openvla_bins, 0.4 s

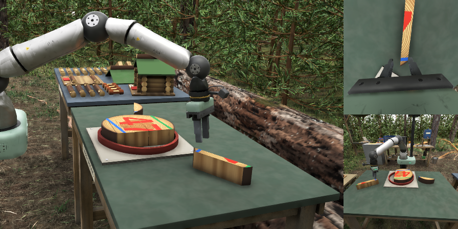R 100 72 1177, 8 98 20, -50 22 -84, 42. Base. Camera 497, 4 -96 -28

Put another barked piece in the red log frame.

163 145 91 124 155 133 97 128 128 128
